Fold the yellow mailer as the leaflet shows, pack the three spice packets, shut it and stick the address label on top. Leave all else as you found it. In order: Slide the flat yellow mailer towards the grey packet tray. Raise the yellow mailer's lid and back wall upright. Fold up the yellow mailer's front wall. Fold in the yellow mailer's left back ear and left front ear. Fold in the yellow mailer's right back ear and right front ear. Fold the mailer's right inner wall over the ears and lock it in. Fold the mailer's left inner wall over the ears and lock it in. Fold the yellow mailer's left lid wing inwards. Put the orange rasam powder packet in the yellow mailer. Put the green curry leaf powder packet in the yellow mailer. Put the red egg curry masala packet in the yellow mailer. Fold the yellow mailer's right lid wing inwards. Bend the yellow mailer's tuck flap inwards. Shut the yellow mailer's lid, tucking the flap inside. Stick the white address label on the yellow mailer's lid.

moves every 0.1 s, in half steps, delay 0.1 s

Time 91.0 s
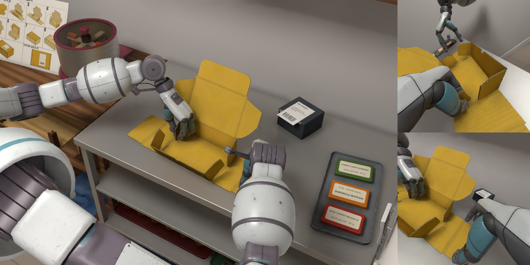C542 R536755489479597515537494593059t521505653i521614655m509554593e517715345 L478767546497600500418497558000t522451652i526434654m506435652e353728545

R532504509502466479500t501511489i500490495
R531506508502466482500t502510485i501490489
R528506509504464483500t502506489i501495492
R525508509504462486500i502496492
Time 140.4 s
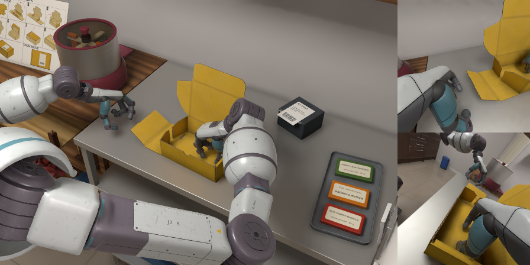C542 R505768517500600500419500559022t521528653i522587654m509555593e522716395 L428764558534589470441496420034t523479638i524404641m508446593e285737524

Lt500521514i497476513
L504506505499500502500t500528512i499473510
Rt499496501i499505501 Lt496524505i500479502
Lt500514500i501490499
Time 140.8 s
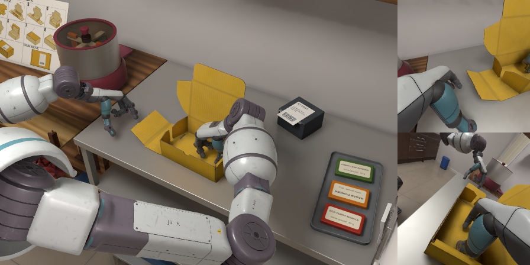C542 R505768517500600500419500559022t521529653i522587654m509555593e522716395 L428764558533590470441495420072t523504653i521376654m508446593e285737524

Ri499506501 L503504502t499506499
Rt499495501 Lt500503499
hold
hold
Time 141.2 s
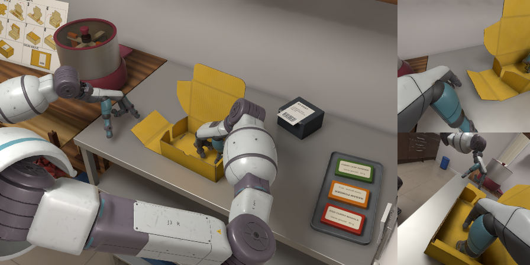C542 R505768517500600500419500559022t521529653i522587655m509555593e522716395 L428764558533590470441495420083t522513652i522373654m508446593e285737524

Ri499507501
hold
Rt499495501 L510508499498500499500t500491502i500503501
L525520490496500495500t500489502i500505501
Ri499507501 L539528480493500493500i500505501
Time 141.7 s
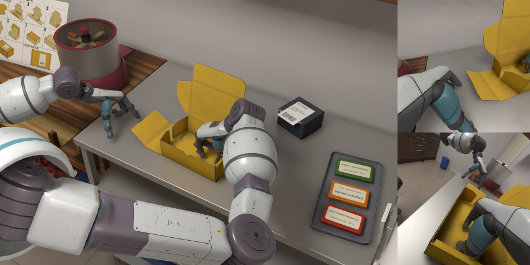C542 R505768517500600500419500559022t521528653i522587655m509555593e522716395 L430765557535589469440495420076t522507653i522375654m508446593e286739523

L549524473494500494500i500505500
Ri499508501 L550512471498500496500i500502500
Rt499494501 L550506471t500490501i500510502m500500498
L545506475498500499500t500480501i500520502m500501496
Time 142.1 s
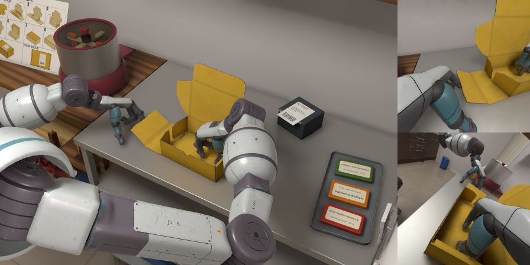C542 R505768517500600500419500558022t521529653i522588655m509555593e522716395 L438768551537587467440495420069t522503654i522380655m508446593e292744521

L538506479t500479501i501521502
L531508482t500508499i500495499m500499502
L527510484i499486498m500499503
L525506488i499481497
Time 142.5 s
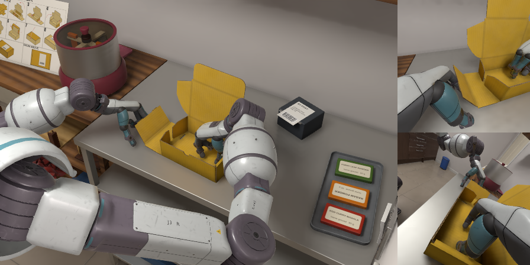C542 R505768518500600500419499559023t521528653i522588655m509555593e522716395 L445767547539586467440496420052t522491655i522392657m508446591e299748520

L518494495i500488497
L513478499e509492516
L511466498
L513466499i500500499
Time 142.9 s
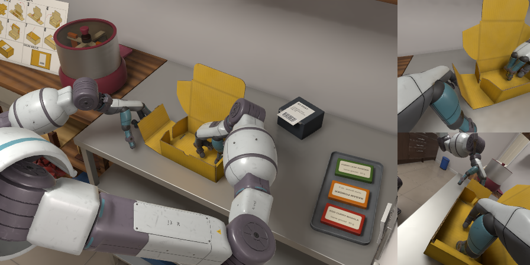C542 R505768518499600500419499558023t521528653i522589655m509555593e522716395 L448764545538586467440496420071t522502653i521375653m508446593e302749520

L510482499i500502500
Li501504501
Li501504501
Ri498507501 Li501505501
L507500500i501505501
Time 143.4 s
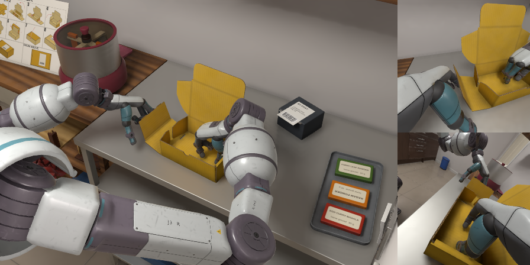C542 R505768518499600500419499558023t521528653i522589655m509555593e522716395 L449760544538586467441495420070t522502653i521378653m508446593e304748522

L516490494503500502500i501505502
Rt500495502 L521480490506500502500i502505502
L522476488506500502500
L518482491506500502500i503504501
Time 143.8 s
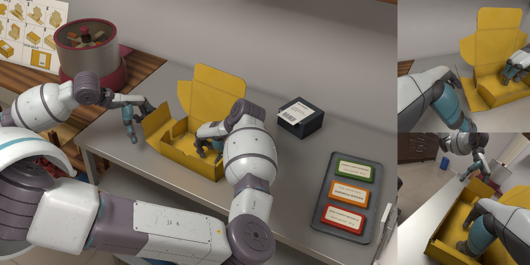C542 R505767517499600500419499558023t521528653i522589655m509555593e522716395 L451757543538587469441497419069t522502653i520380654m508446593e307748523

Ri499505500 L513492494i502504501
hold
hold
Ri499503500
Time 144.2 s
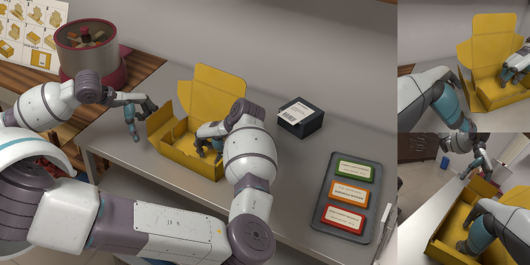C542 R505767518500600500419500558024t522528654i522591655m509555593e522716395 L452754541537588472442499419068t522503653i522382655m508446593e310749524

Rt499494501 L506504502
Ri499502500 L518496488508498498500
Rt499494500 L532486470521496494500
Ri499502500 L535488461529498493500
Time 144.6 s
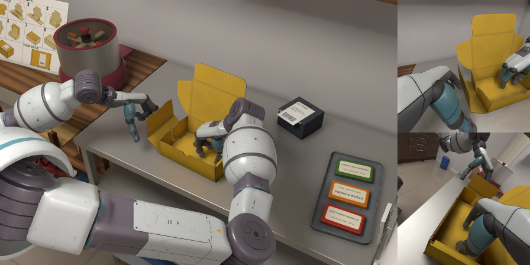C542 R505767518500600500419500558024t522528654i522590655m509555593e522716395 L453754541538589474442501418068t522503653i522383655m508446593e310749523

Ri499501500 L533496462532500492500i501501500
L529502467533502493500
L527506470532504495500
Rt499496501 L527508474526504500500i501500500
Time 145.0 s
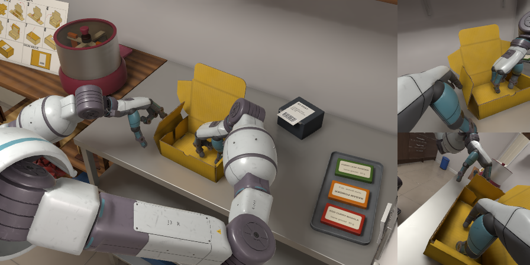C542 R505768518499600500419499559025t521527653i522590655m509555593e522716395 L459751534544590495444523420067t522503653i522383655m508446593e315755517

Ri499500500 L528508480519502503500e522508493
L531506482514500504500
Rt499497501 L530508487511498505500
Ri499499500 L530508498i500499500
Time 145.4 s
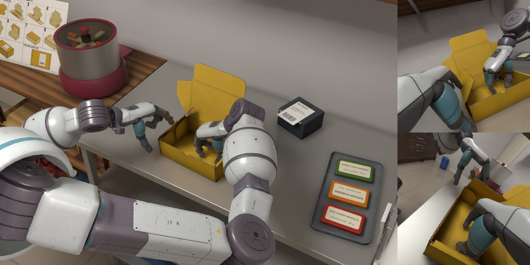C542 R505768518499600500419499559025t522527653i522590655m509555593e522716395 L464751529543590509443535426068t522503653i522383655m508446593e319757515

L528508512502498501500
Rt500498501i500498500 L527508520
L527510520
L526510519501502503500
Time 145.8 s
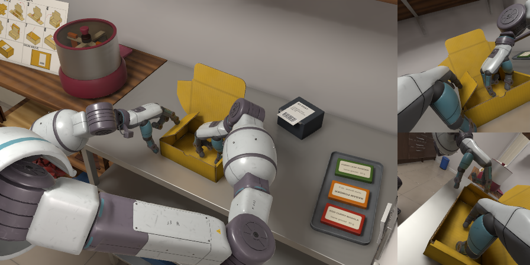C542 R505768518500600500419499559025t521527653i522590655m509555593e522716395 L469752530542590512444536426068t522503653i522382655m508446593e325759514

Ri500497501 L525510517502502504500
Rt500499502 L525514509503502507500
L523520501501502510500
L524524497500502514500t500498500
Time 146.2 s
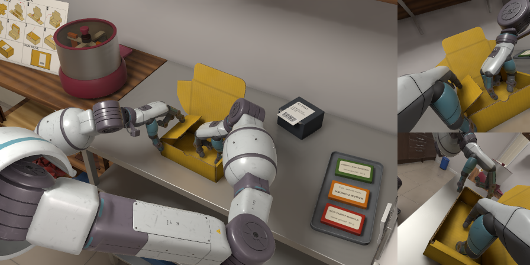C542 R505767518499600501419499559025t521527653i522589656m509555593e522716395 L474753532540591514442536427070t521504653i521382654m508446593e331758515

Rt500500501i500497499 L526524498500506519500e536488522
L523520501496510524500e537478534
L517514507494516527500t500497501
Rt500499500 L504506508490526529500t500496501i500502501
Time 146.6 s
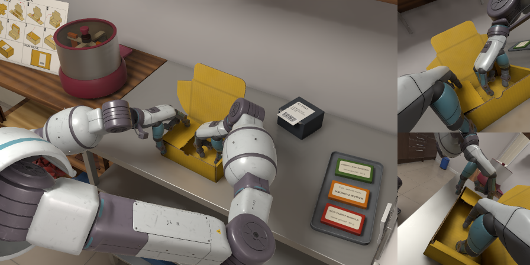C542 R505767518500600500419500559023t521528654i522588655m509555593e522716395 L477756531528595512434528430071t521505653i522380654m508446593e339754521

L490500508490538529500i500503501
Rt500498500i500498499 L481494507491548528500t499496500
L478494505495554526500i500504501
L478496507497558519500t500495501i500507501m500500498
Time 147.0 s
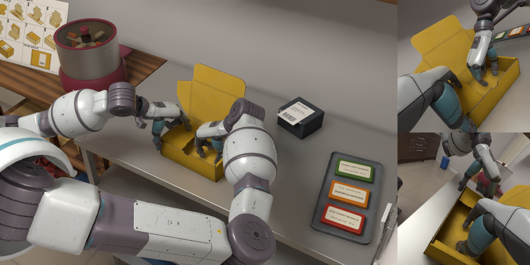C542 R505767518500600500419500558023t521528653i522588655m509555593e522716395 L473755531510599503413510452067t522500653i522381655m508446593e338743533

L482500509499560512500t500502500i500502500m500500501
Ri500499500 L486502510498542506500m500500501
L496504507498518503500
hold
